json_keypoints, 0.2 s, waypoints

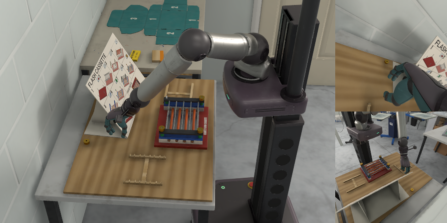R 578 31 118, -1 1 -100, 82 -57 -1, 37, tips 15 20 124, 24 72 125, 6 73 126, -10 40 66, -22 39 59. Base. Camera 482 1424 1345, -6 -77 -63, -100 9 -1
{"arm": {"points": [579.8, 30.7, 237.6, 554.7, 47.7, 118.0, 601.9, 15.1, 117.3], "thumb": [14.9, 20.3, 124.2], "index": [23.5, 72.5, 125.2], "middle": [6.0, 73.0, 125.6], "ring": [-9.8, 40.1, 65.8], "little": [-21.6, 39.1, 59.2]}, "base": [0.0, 0.0, 0.000]}

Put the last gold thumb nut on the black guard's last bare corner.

{"arm": {"points": [693.6, -18.5, 197.7, 671.0, -1.7, 77.5, 717.8, -35.9, 77.9], "thumb": [14.8, 19.5, 124.1], "index": [23.6, 72.4, 125.2], "middle": [5.5, 72.7, 125.7], "ring": [-9.8, 40.1, 65.6], "little": [-21.4, 39.2, 59.2]}, "base": [-0.2, -0.2, 0.000]}
